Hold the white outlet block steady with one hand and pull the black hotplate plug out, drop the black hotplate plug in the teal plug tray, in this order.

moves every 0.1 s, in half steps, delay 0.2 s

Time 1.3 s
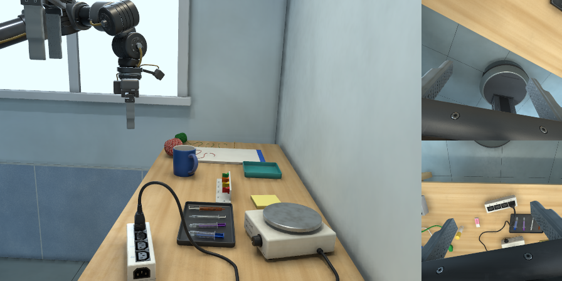C514 R434505392500600500479500598110e387425340 L445552493500600500521500402110e390476520

hold
R502502501500502500500 L501502496500502500500
R504508501501506503494 L503504492499506497497e497496501
R509520503504512508500 L507508481496512494500e493492502
R514532503507520511495 L508510471493520489496e487488506
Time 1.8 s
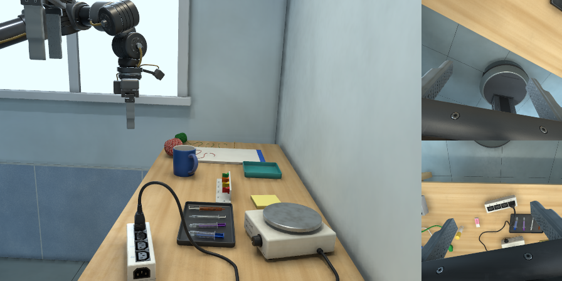C514 R434505392500600500479500598110e387425340 L445552493500600500521500402110e391476520

R519542505510528514500 L513516458490528486500e490498509
R525548507511534517494 L516518450489534483500e493508514
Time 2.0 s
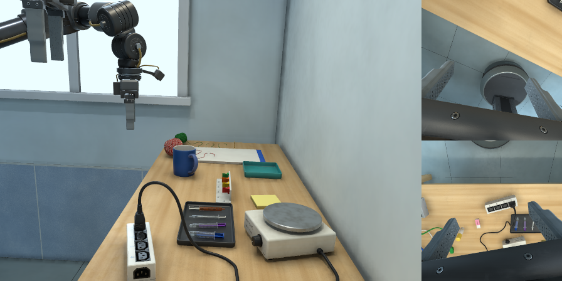C514 R435506393499600501481499598104e389426340 L445552493501600499518499402107e390475520

R528554510512538519500 L517522447488536481500e496518516
R530556511512538519495 L517522447488538481494
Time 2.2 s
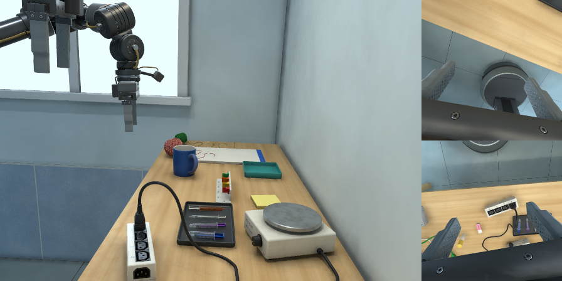C514 R437511393494600504491496600099e394428338 L446554488506600496509495400104e389475520

R528556510512538519500 L518522445488538481500
R528552510513538517494 L516520444488538481500
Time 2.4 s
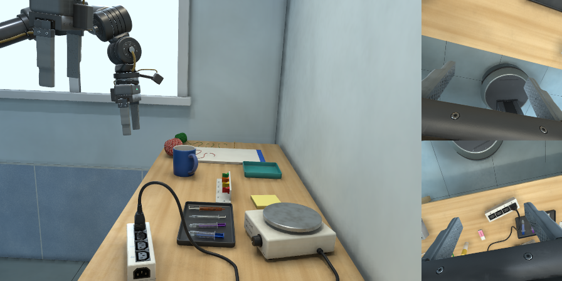C514 R439515394489599509504492600093e401432336 L448556483511599491496492400104e389476522

R529552508513538517500 L516518444486538480500
R529552508513538517495e568568459 L514520443486538480494
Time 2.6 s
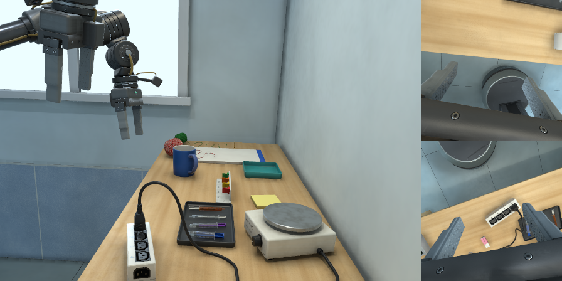C514 R442521395484598514517489598088e408437333 L450558478515598486483488402098e389479523

R528554510512538519500e567574456 L516520444488538481500
R530554511512538519494 L516520444488538481500
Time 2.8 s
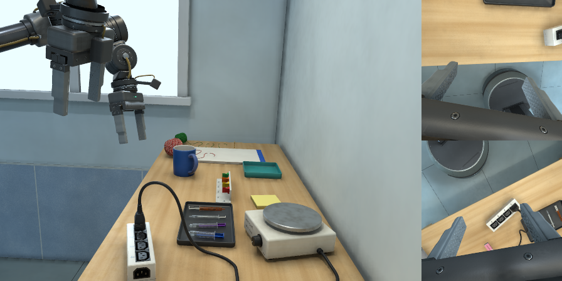C514 R445526396480596521530486594082e414443330 L451560473520596480470486406098e389481524

R532554512512538519500 L514520443488538481500
R530554511513538517495 L514520445486538480495
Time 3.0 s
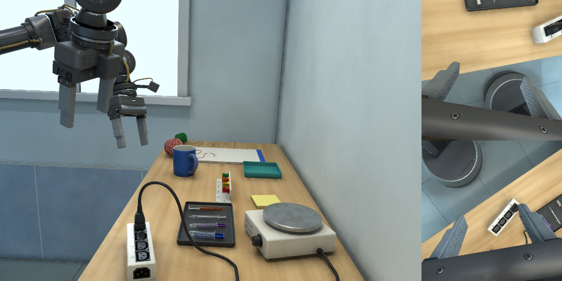C514 R447530397478594525539485591077e421450326 L452561469522594474461485409092e390484525

R530552511513538517500 L511520447488536481500e511532500
R530552511514538520494 L514520445488536481497e511530498
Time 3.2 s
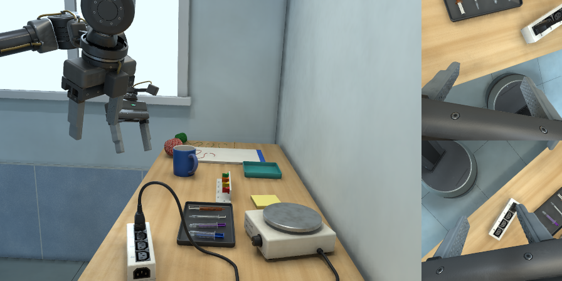C514 R451536398475591534555485582071e426456323 L454564462525591466446484418092e391487525

R533552510514538520500 L512518443488538481500e515530493
R533554508512538519496 L514520443488538481500e515534495
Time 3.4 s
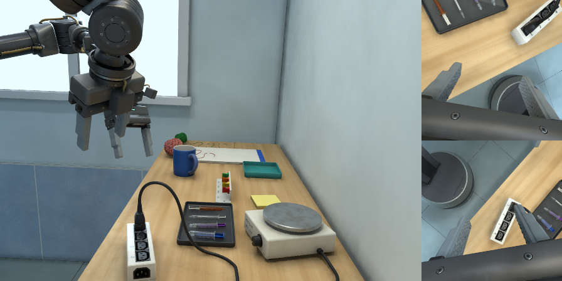C514 R453541399474588540565485574066e430463319 L455566457526588460435485426087e392491525

R533550510513538517500 L510518448486538480500e516536491
R528546512513540517497 L508518454488538481496e513534494
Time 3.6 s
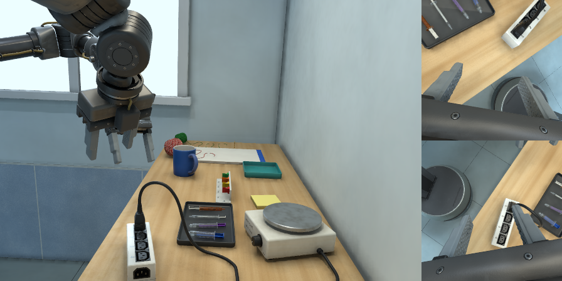C514 R457546400474584547575487565060e433470316 L457568452526585453425487435084e393493525

R524538511513538517500 L505516462488538481500e510530495
R520534509512538519496 L505514463488538481500
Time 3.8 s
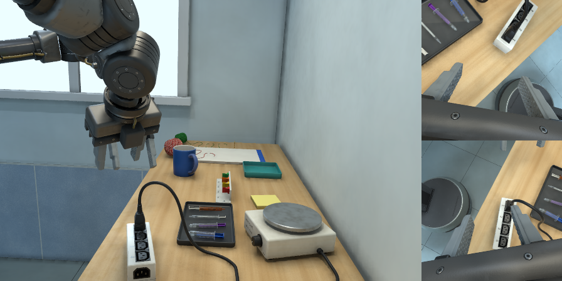C514 R460552401475581554583490554056e436476314 L458569446524581447417489445084e395496524

R520540509511534517500 L507520464487534483500
R522552510510530514497 L509528457488528485496
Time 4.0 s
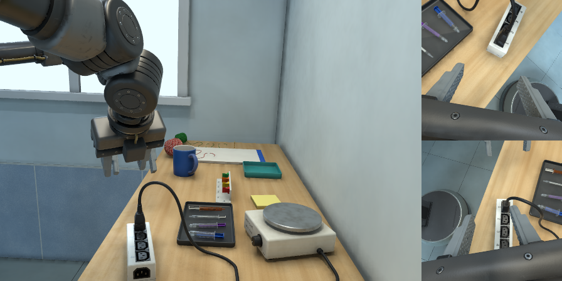C514 R462555402478577560590493543053e437482311 L458571442522577441410493457080e396499523

R520570516507520509500 L509546452493520491500
R517582517 L511564451
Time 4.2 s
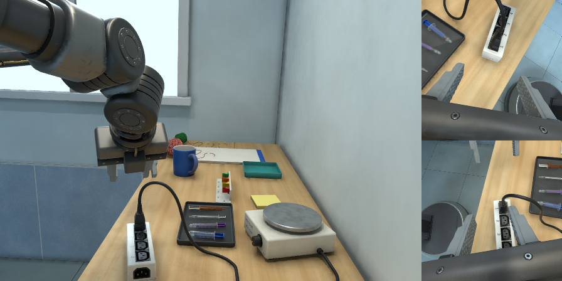C514 R464559403481573565595497532049e438488308 L459572439519574435405497468080e397502522

R511576517 L510564461
R503556514 L507550475
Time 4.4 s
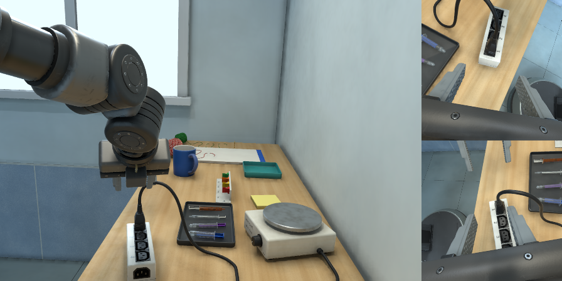C514 R466565404483571568597500524046e439494307 L460576435517571432403499475076e400506519

R498530510 L502526490
L499512497
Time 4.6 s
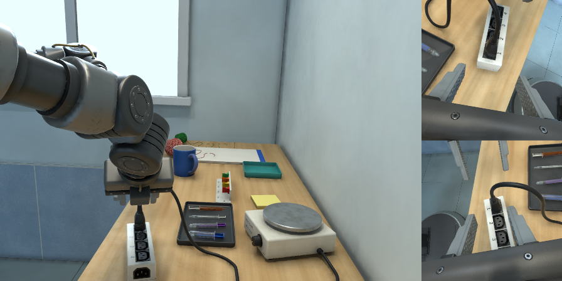C514 R467571406483570569597500523046e441499310 L461582431516571431403499477076e403511516

hold
hold
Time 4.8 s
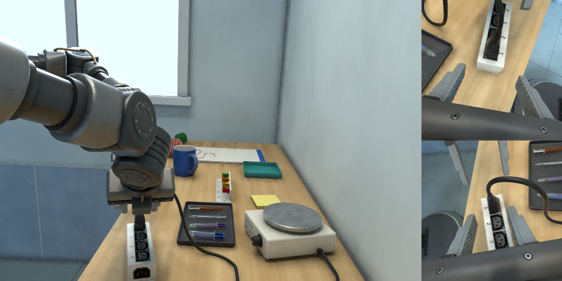C514 R467577407483570569597500523046e442502311 L461586429516571431403499477076e404513514

R500502500 L501500498
R499506504 L503506491
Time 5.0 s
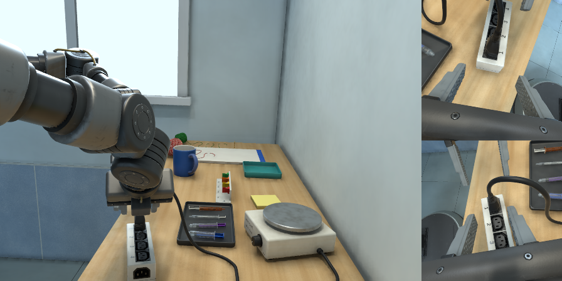C514 R467577407484571569597500523046e442502311 L461587429516571431403500476076e404514514

R498512512 L505514481
R497520520 L509526469e519514471
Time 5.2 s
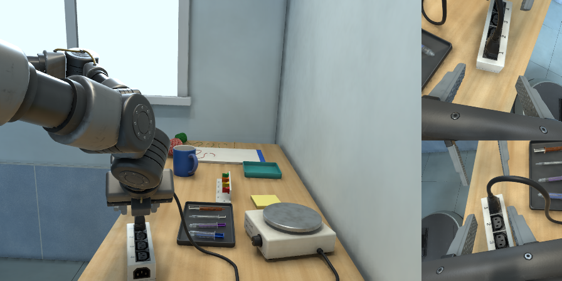C514 R467577407484570569597500523046e442502311 L461587429516571431403500476076e404514514

R495526526 L514534462
R493530530 L514542456
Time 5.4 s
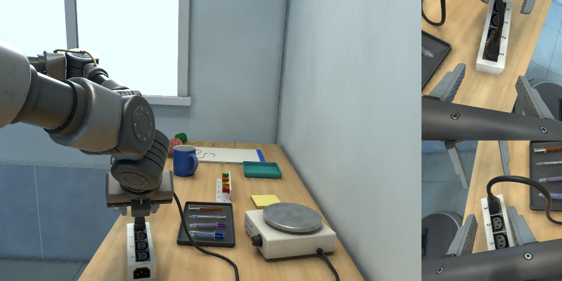C514 R467578408484571569597500523046e442503312 L462588427516571431403500476076e404515513

R495530530 L511542457
R493532530 L509534465
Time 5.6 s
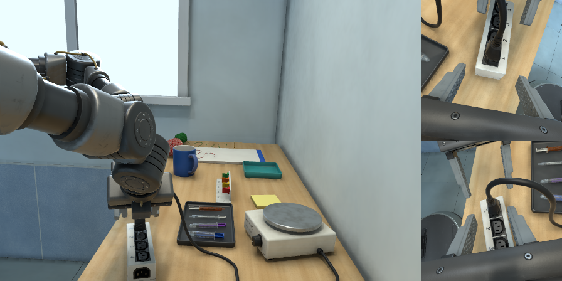C514 R467580410483571569597500523046e443504314 L463591424516571431403499477076e406516510

R493530530 L505526474501500498460
R496524524 L503514486501500498460
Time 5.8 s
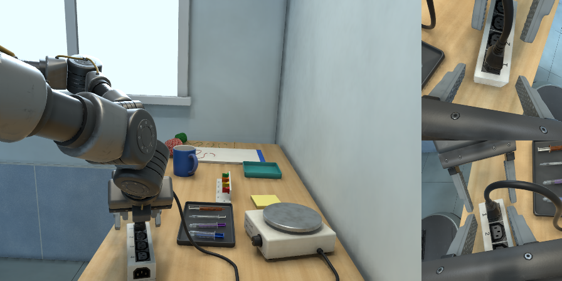C514 R466583413484571569597500523046e444506317 L464595420516571431403499477076e408519506

R495518519 L500506494500500500460
R498510510 L500500500500498500460
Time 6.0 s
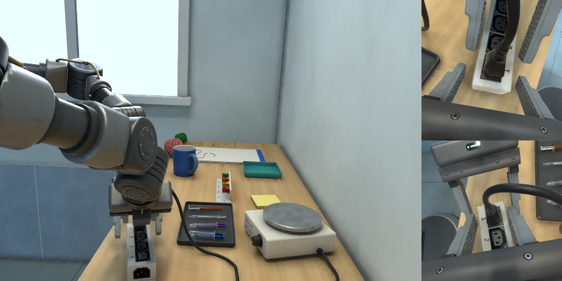C514 R466586416483571569597500523046e444509319 L465598417516571431403500477076e409522503

L500500500500500500460
L500500500500500500490
